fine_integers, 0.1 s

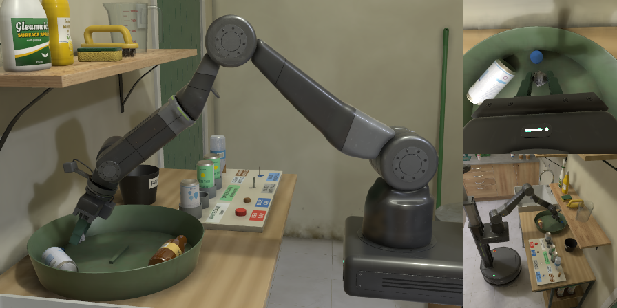R 784 70 53, 47 5 -88, 10 -100 0, 30. Base. Camera 189 1131 538, 20 -95 -24, -98 -21 -1
78415,7047,5283,-30208,-1503,-7523,3046,0,0,0

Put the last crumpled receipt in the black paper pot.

78568,3865,8213,-30525,-1300,-7922,2731,-1,-11,-4
